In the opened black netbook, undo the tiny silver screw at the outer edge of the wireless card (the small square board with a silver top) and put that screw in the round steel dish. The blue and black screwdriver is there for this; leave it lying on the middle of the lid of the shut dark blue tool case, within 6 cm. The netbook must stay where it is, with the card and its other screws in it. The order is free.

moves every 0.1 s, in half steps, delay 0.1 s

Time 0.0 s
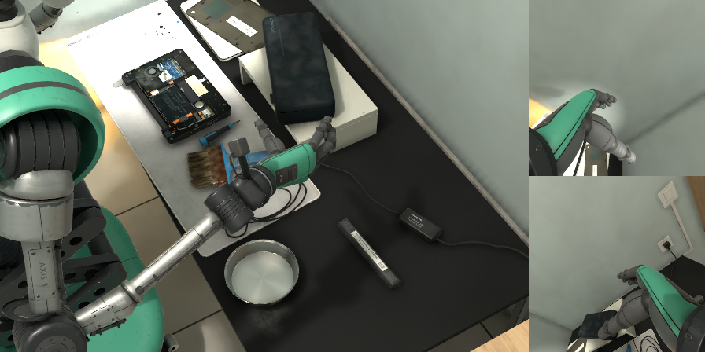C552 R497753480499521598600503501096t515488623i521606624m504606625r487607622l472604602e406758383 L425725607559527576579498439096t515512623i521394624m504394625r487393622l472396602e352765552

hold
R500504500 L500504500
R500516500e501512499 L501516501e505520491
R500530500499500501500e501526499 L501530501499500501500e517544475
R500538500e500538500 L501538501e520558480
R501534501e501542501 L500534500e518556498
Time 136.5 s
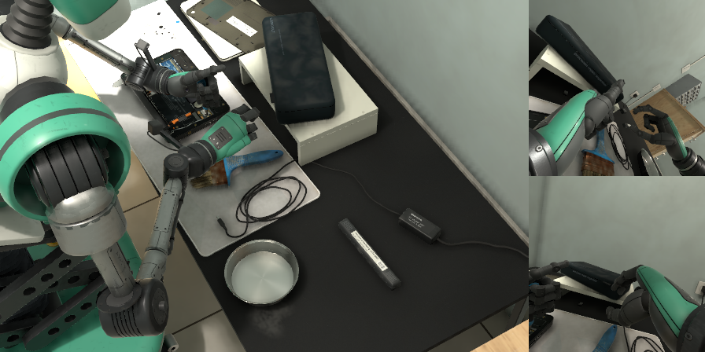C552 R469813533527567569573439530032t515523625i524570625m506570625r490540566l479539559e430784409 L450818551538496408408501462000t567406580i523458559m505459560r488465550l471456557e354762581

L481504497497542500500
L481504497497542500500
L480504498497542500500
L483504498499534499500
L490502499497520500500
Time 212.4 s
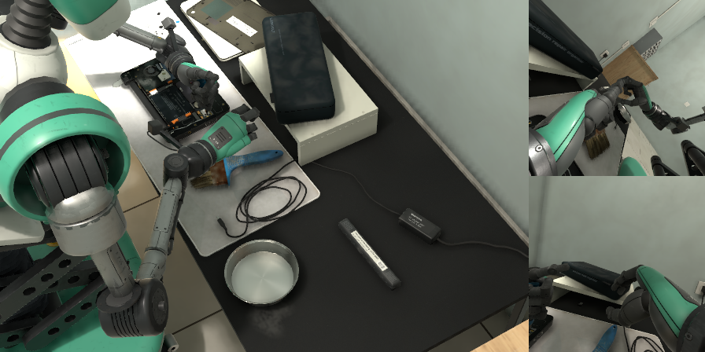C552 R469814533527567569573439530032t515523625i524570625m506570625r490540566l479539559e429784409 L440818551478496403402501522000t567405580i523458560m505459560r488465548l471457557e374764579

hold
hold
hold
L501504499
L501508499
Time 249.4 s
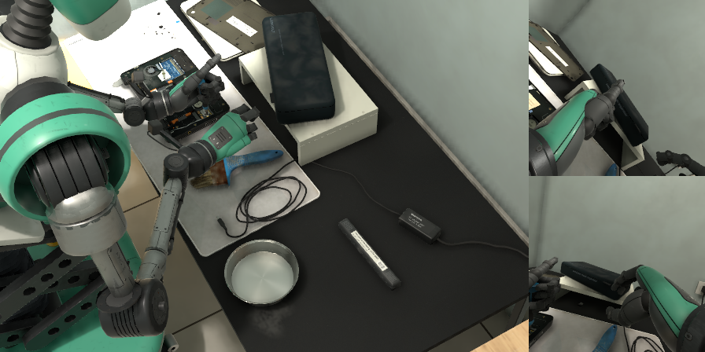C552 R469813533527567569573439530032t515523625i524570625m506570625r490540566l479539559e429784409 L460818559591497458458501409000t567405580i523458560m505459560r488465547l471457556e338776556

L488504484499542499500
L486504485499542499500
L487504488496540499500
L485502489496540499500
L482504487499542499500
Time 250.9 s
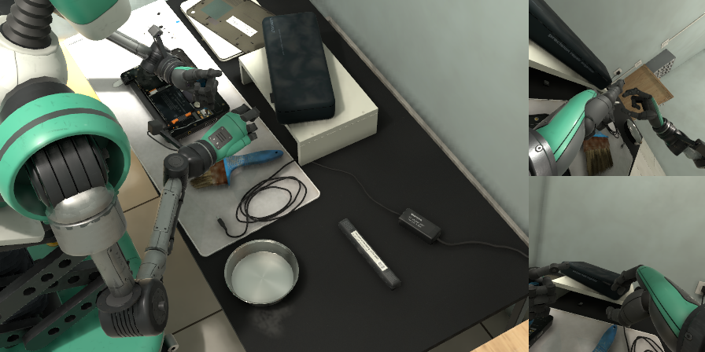C552 R469813533527567569573439530032t515523625i524570625m506570625r490540566l479539559e429784409 L443818550502496400400501498000t567405580i523458560m505459560r488465547l471457556e365762582

L482502502497542500500
L485502502497540500500
L490502502497528500500
hold
hold
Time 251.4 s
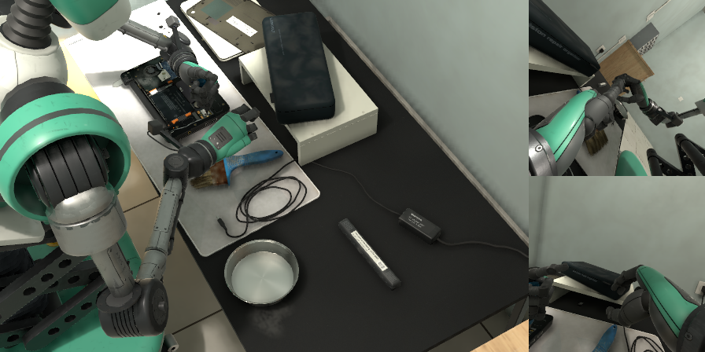C552 R469814533527567569573439530032t515523625i524570625m506570625r490540566l479539559e429784409 L439818552476495403403501524000t567405580i523458560m505459560r488465547l471457556e377763580

hold
hold
L500506497
L500508497
L499510499
L500512497499500501500
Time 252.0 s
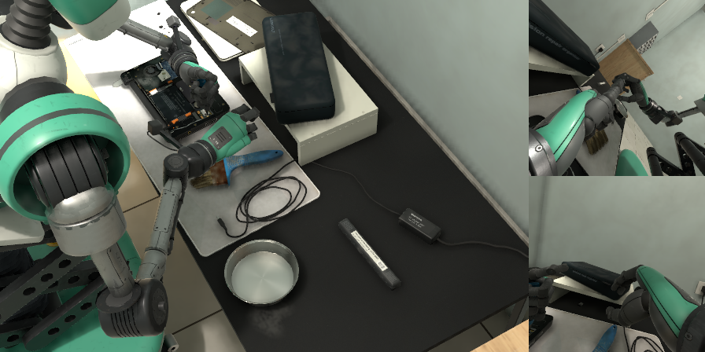C552 R469813533527567569573439530032t515523625i524570625m506570625r490540566l479539559e429784409 L439818552475496403403501525000t567405580i523458560m506459560r488465547l471457556e377763579

L505512494499488501500
L511510497496472502500
L513510498494462500500
L517510499493458502500
L520510499495456503500
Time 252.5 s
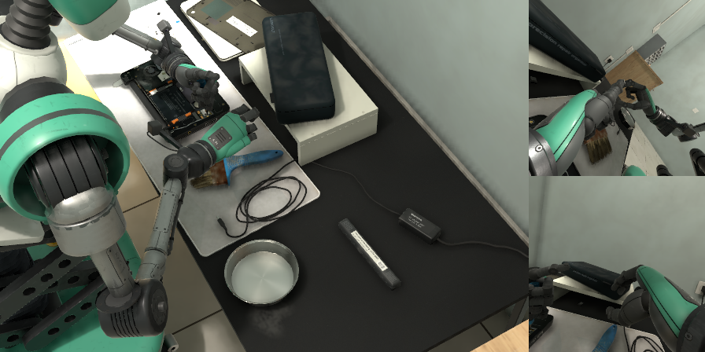C552 R469813533527567569573439530032t515523625i524570625m506570625r490540566l479539559e429784409 L443819550499497400400502501000t567405580i523458560m506459560r488465547l471457556e366762582

L520510502493456502500
L517512502494458500500
L516512503494458500500
L517514505494456500500
L516514506494456500500
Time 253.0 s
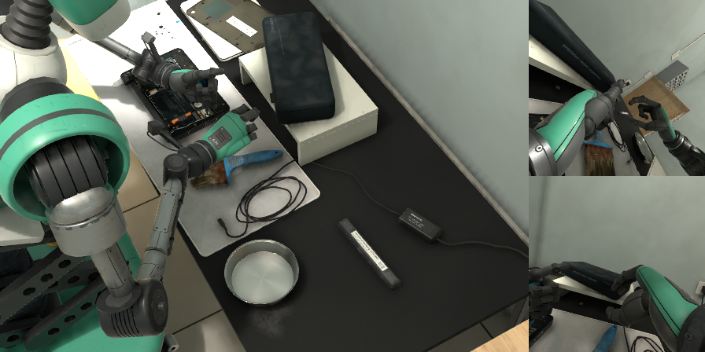C552 R469813533527567569573439530032t515523625i524570625m506570625r490540566l479539559e429784409 L450819551535498406406502465000t567405580i523458560m506459560r488465547l471457556e354763581

L512512508493458499500
L513512509493458499500
L515514511493456499500
L513514512493456499500
L511516512493456499500
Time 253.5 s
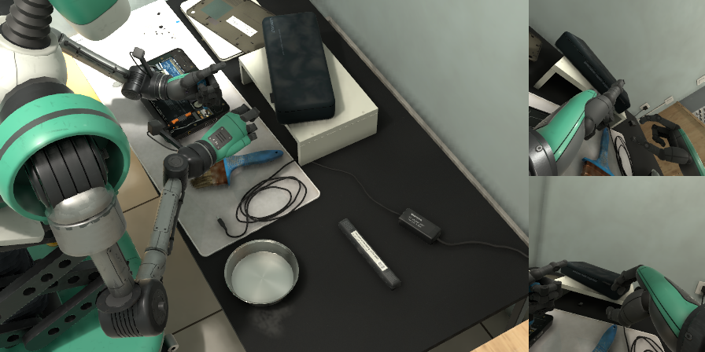C552 R469813533527567569573439530032t515523625i524570625m506570625r490540566l479539559e429784409 L455819554567498425425502433000t567405580i523458560m506459560r488465547l471457556e344767574

L509516514494456497500
L508516515494456497500
L506516514494456497500
L505516515494456497500
L505518515494456497500
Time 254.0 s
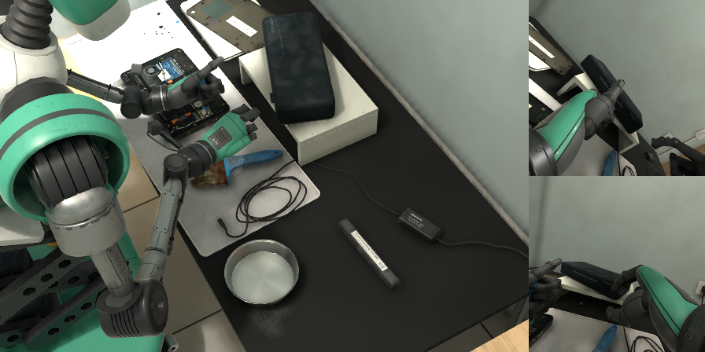C552 R469813533527567569573439530032t515523625i524570625m506570625r490540566l479539559e429784409 L460819558589498455455502411000t567406580i523458560m506459560r488465547l471457556e338776556

L502518518493456496500
L501518520493456496500
L498516517494456495500
L499518516496458496500
L498518511496470496500
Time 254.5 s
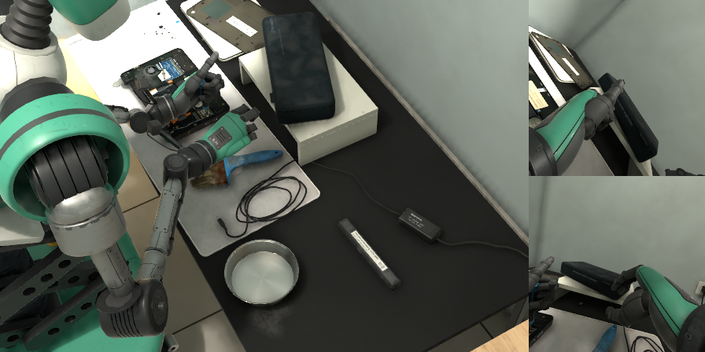C552 R469813533527567569573439530032t515523625i524570625m506570625r490540566l479539559e429784409 L462818564599498490490502401000t567406580i523458560m506459560r488465547l471457556e340784533

L495518506
L493518502
hold
hold
L493516499497500495500
L493512493497514495500
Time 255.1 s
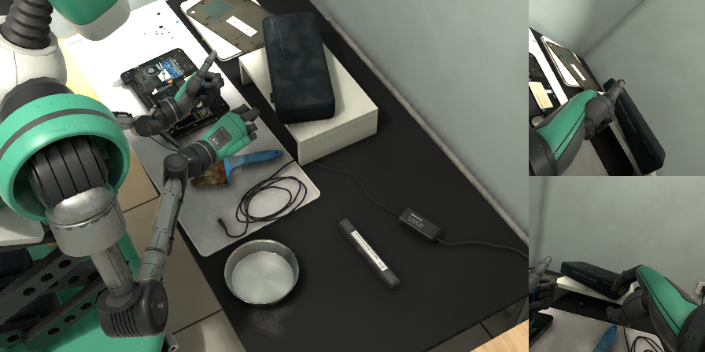C552 R469813533527567569573439530032t515523625i524570625m506570625r490540566l479539559e429784409 L462818565600498495495502400000t567406580i523458560m506459560r488465547l471457556e341784529

L492508485497530495500
L492506482497538495500
L491504484496540496500
L489504485496540496500
L491504484497540497500
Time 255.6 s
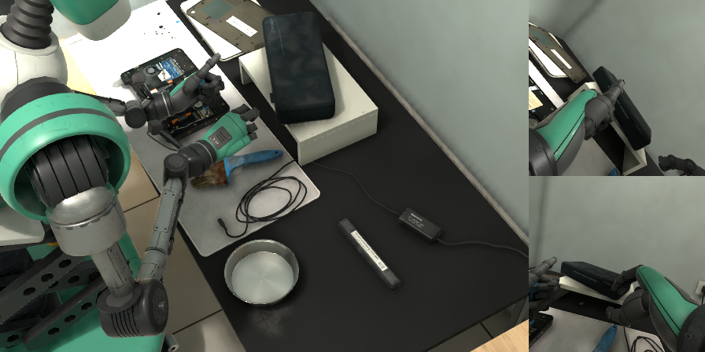C552 R469813533527567569573439530032t515523625i524570625m506570625r490540566l479539559e429784409 L460818560593497463463501407000t567405580i523458560m505459560r488465547l471457556e337778551

L488504484497540497500
L485504484497542497500
L485504487497542497500
L487504488497542500500
L487504488497540500500
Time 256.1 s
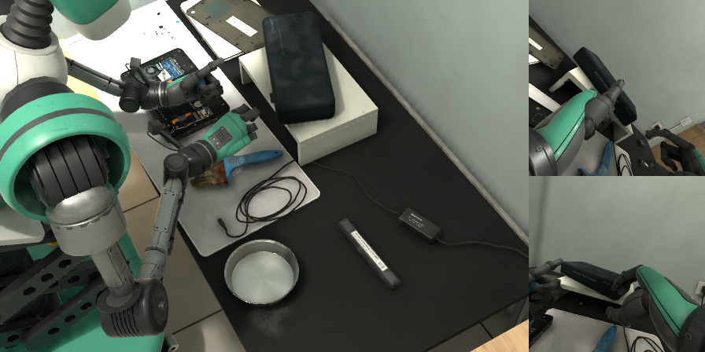C552 R469813533527567569573439530032t515523625i524570625m506570625r490540566l479539559e429784409 L456818555573496432432501427000t567405580i523458560m505459560r488465547l471457556e342769571

L484504488499540499500
L482504490499542499500
L484502491497542500500
L483504492497542500500
L481504491499542499500
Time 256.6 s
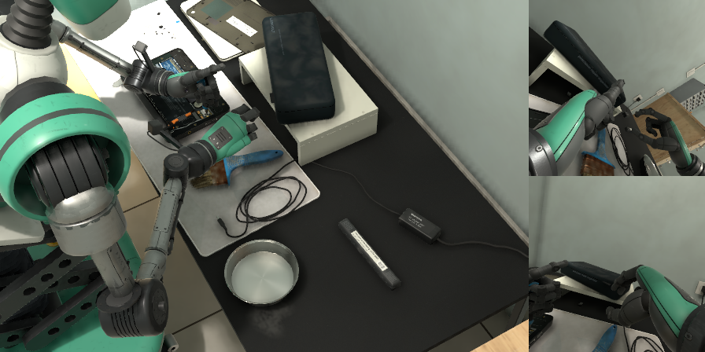C552 R469813533527567569573439530032t515523625i524570625m506570625r490540566l479539559e429784409 L451818552543496410410500456000t567405580i523458560m505459560r488465547l471457556e351763580

L481504494499542499500
L483504495497542500500
L481504497497542500500
L482502500497542500500
L482502500497542500500
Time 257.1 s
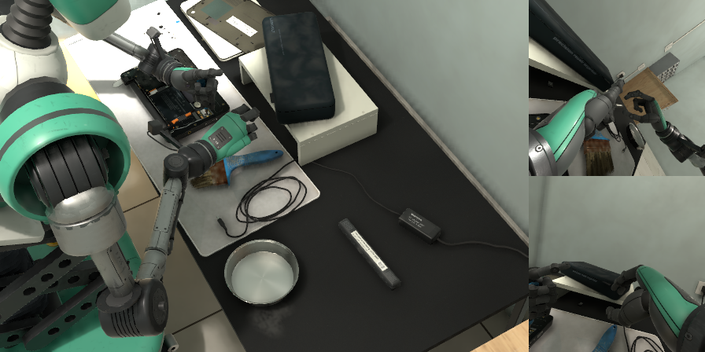C552 R469813533527567569573439530032t515523625i524570625m506570625r490540566l479539559e429784409 L445818550508496400400500492000t567405580i523458560m505459560r488465547l471457556e363762582

L482504500499542499500
L480504501499542499500
L485502502497538500500
L490502502497524500500
hold
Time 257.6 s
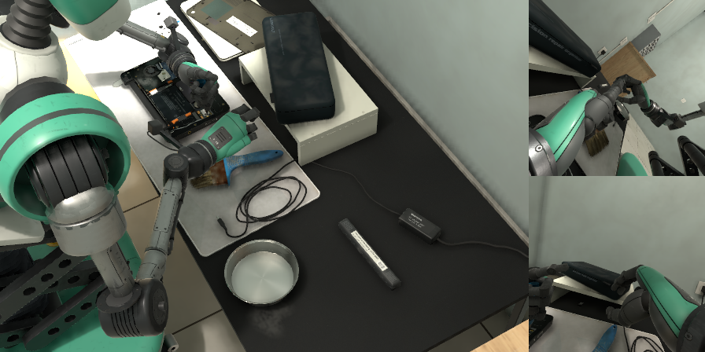C552 R469814533527567569573439530032t515523625i524570625m506570625r490540566l479539559e429784409 L439818551476496403403501524000t567405580i523458560m505459560r488465547l471457556e376763580

hold
hold
hold
L500506497
L500510497
hold
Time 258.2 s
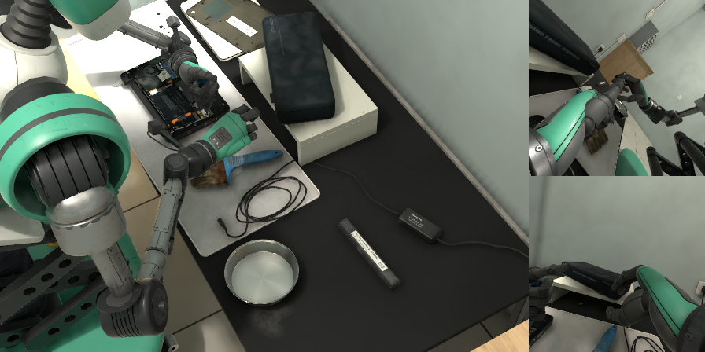C552 R469813533527567569573439530032t515523625i524570625m506570625r490540566l479539559e429784409 L439818551475496403403501525000t567405580i523458560m505459560r488465547l471457556e377764579

L501510499496496502500
L508512497496482502500
L512512495496468502500
L515512495496460502500
L517510499493458502500
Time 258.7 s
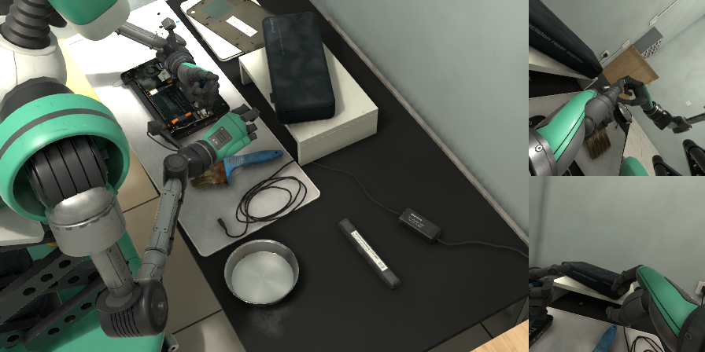C552 R469813533527567569573439530032t515523625i524570625m506570625r490540566l479539559e429784409 L442819550490498401400501510000t567406580i523458560m506459560r488465547l471457556e368763581

L517510502493458502500
L517512502493458502500
L517512502494458500500
L517512505494456500500
L517512508492456500500
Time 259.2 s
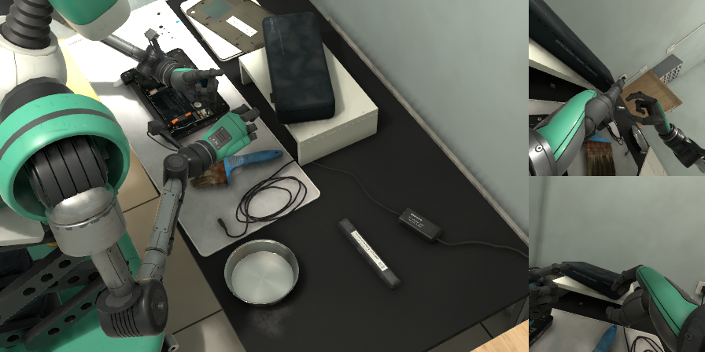C552 R469813533527567569573439530032t515523625i524570625m506570625r490540566l479539559e429784409 L448819550526498404404502474000t567406580i523458560m506459560r488465547l471457556e355763581

L515512508493456499500
L515514508494458500500
L513514509493458499500
L513514512493456499500
L511514512493456499500
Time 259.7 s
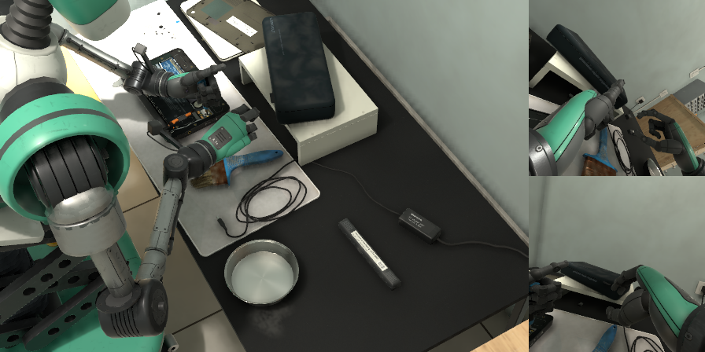C552 R469813533527567569573439530032t515523625i524570625m506570625r490540566l479539559e429784409 L454819553559498420420502441000t567406580i523458560m506459560r488465547l471457556e345767574

L511516512493456499500
L511516512494456497500
L508516515494456497500
L506516514494456497500
L504516517493456496500
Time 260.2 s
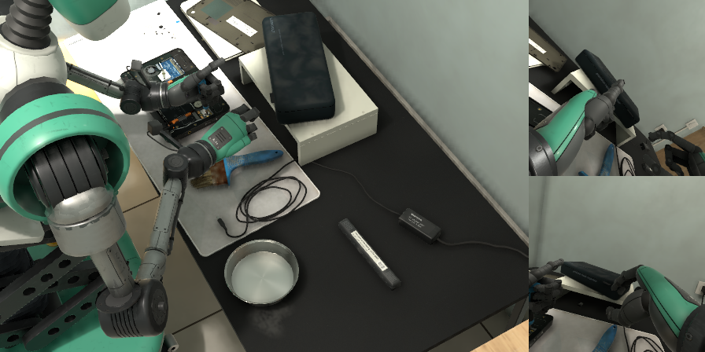C552 R469813533527567569573439530032t515523625i524570625m506570625r490540566l479539559e429784409 L459819557585498447447502415000t567406580i523458560m506459560r488465547l471457556e338775558

L502516518493456496500
L504518517494456497500
L501518517496456496500
L498518517496456496500
L498518514496460496500
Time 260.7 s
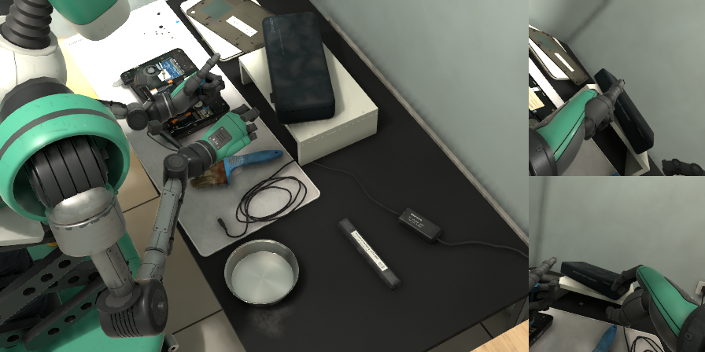C552 R469813533527567569573439530032t515523625i524570625m506570625r490540566l479539559e429784409 L462818563598498481481502402000t567406580i523458560m506459560r488465547l471457556e339783534

L498520509496474496500
hold
L493518502494496495500
hold
L491516498495502493500
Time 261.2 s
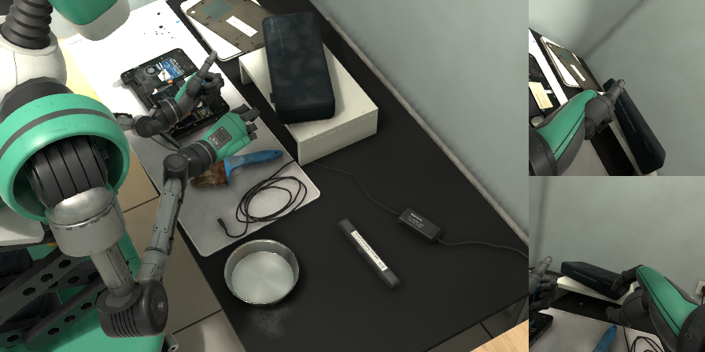C552 R469813533527567569573439530032t515523625i524570625m506570625r490540566l479539559e429784409 L462818565600499495495502400000t567406580i523458560m506459560r488465547l471457556e342785527

L492512491497516495500
L492508485497530495500
L493506483496538496500
L491504484496540496500
L489504485496540496500
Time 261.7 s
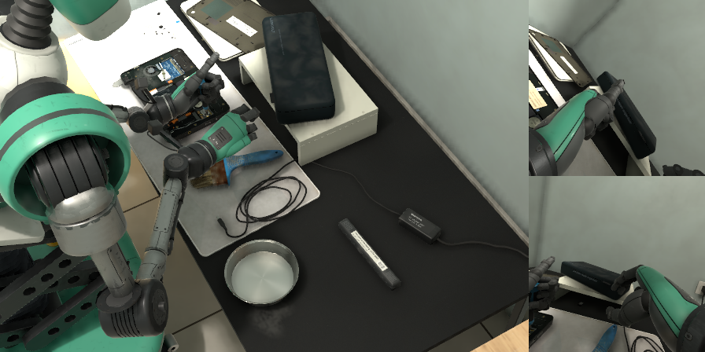C552 R469813533527567569573439530032t515523625i524570625m506570625r490540566l479539559e429784409 L461818561596498473473501404000t567406580i523458560m505459560r488465547l471457556e337780544

L488504484497540497500
L488504484497540497500
L486504485497540497500
L485504487497540497500
L488504487497540500500
